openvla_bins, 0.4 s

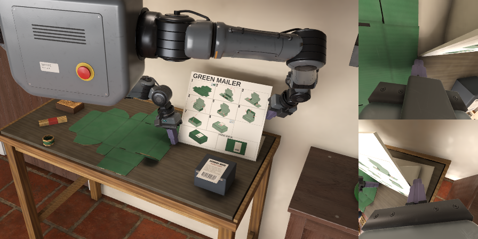R 356 -17 1489, -32 40 86, 95 21 25, 0. L -20 88 1576, 23 88 42, 82 6 -57, 0. Base. Camera 927, 2 -85 -52

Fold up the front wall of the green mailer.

135 130 130 128 127 129 0 119 127 129 128 128 128 14 128 128 128
